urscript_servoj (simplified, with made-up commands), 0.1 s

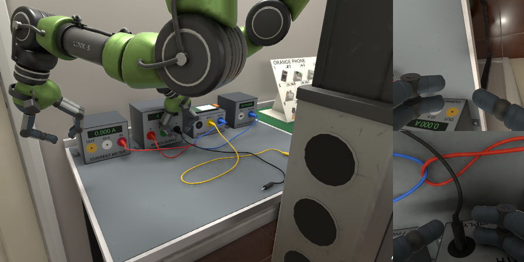R joints -40 23 51 -30 -104 -45, 458 16 43, 0 -5 -100, 8 100 -5, 27, tips 0 -23 129, 12 21 131, -12 21 131. L joints 31 -13 113 -12 -81 -135, 358 368 143, 0 -32 -95, 27 91 -31, 26, tips 0 22 129, 12 -21 130, -12 -21 131. Torso joints 825. Base. Camera -267 402 392, 78 -49 -38, -53 -85 1
right: servoj([-0.6929, 0.3979, 0.8849, -0.5283, -1.8231, -0.7827])
right: rq_move(201)
right: set_thumb([0.000, -0.023, 0.129])
right: set_index([0.012, 0.021, 0.131])
right: set_middle([-0.012, 0.021, 0.131])
left: servoj([0.5353, -0.2184, 1.9686, -0.2113, -1.4153, -2.3514])
left: rq_move(202)
left: set_thumb([0.000, 0.022, 0.129])
left: set_index([0.012, -0.021, 0.130])
left: set_middle([-0.012, -0.021, 0.131])
set_torso([0.825])
set_base([0.000, 0.000, 0.0000])

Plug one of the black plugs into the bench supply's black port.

right: servoj([-0.6967, 0.3736, 0.9486, -0.5364, -1.8557, -0.8083])
right: rq_move(202)
right: set_thumb([0.000, -0.022, 0.129])
left: rq_move(201)
left: set_thumb([0.000, 0.022, 0.130])
